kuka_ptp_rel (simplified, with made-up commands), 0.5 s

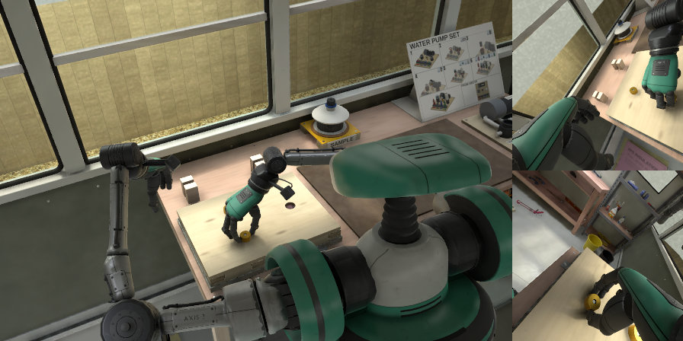R joints 97 4 -82 84 97 -62 -20, 423 205 69, 0 0 -100, -11 99 0, 28, tips 15 26 124, 24 66 126, 6 70 125, -10 40 66, -21 39 60. L joints 63 82 -17 102 99 -89 -9, 470 391 229, 0 0 -100, -87 49 0, 70, tips 15 -4 124, 21 -89 126, 4 -90 125, -13 -90 122, -28 -92 108. Torso joints 189. Base. Camera -434 434 950, 76 -24 -60, -34 -94 -6

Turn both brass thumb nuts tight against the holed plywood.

R: PTP_REL {A1 4.00, A2 2.30, A3 -4.49, A4 6.83, A5 -9.08, A6 5.28, A7 23.34}
R: GRIP(4.6)
R: SET_thumb({thumb_x 2.4, thumb_y 19.5, thumb_z -8.1})
R: SET_index({index_x -1.3, index_y -11.4, index_z -4.3})
R: SET_middle({middle_x -0.3, middle_y -8.6, middle_z -3.1})
R: SET_ring({ring_x 0.1, ring_y -0.1, ring_z -4.6})
R: SET_little({little_x 1.2, little_y 0.5, little_z -4.4})
L: PTP_REL {A1 -0.20, A2 0.18, A3 0.05, A4 0.00, A5 0.15, A6 0.17, A7 -0.09}
L: GRIP(70.5)
